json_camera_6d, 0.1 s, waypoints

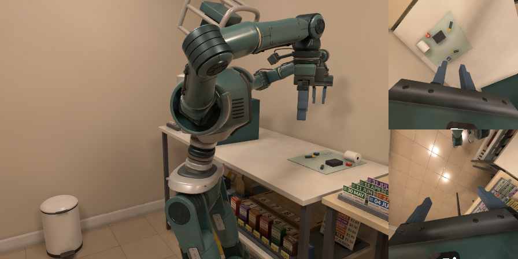R 282 -48 846, 2 97 24, 35 -23 91, 110. L 588 -134 1537, 2 97 24, -93 -7 36, 30. Base. Camera 562, -2 -97 -24
{"right": {"position": [0.282, -0.048, 0.846], "rotation": [-0.936, -0.069, 0.346, 0.353, -0.235, 0.906], "gripper": 0.110}, "left": {"position": [0.588, -0.134, 1.537], "rotation": [-0.362, 0.235, -0.902, -0.932, -0.067, 0.357], "gripper": 0.030}, "base": [0.000, 0.000, 0.000]}

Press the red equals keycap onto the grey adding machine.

{"right": {"position": [0.283, -0.048, 0.845], "rotation": [-0.936, -0.070, 0.346, 0.353, -0.235, 0.906], "gripper": 0.110}, "left": {"position": [0.588, -0.134, 1.536], "rotation": [-0.357, 0.234, -0.904, -0.934, -0.068, 0.351], "gripper": 0.030}, "base": [0.000, 0.000, 0.000]}
